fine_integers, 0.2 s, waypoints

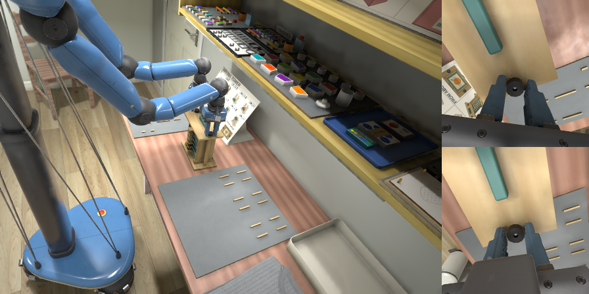R 592 -92 219, 0 0 -100, 100 -7 0, 28. L 585 93 219, 0 0 -100, -86 52 0, 28. Base. Camera 173 -966 954, 37 67 -64, 92 -35 17
59165,-9176,21883,22971,21428,12,2842,58479,9255,21910,-15425,27352,-13,2827,0,0,0

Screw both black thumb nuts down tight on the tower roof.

59205,-9165,21852,18299,25539,9,2842,58482,9253,21896,-20456,23824,-11,2827,-18,7,0
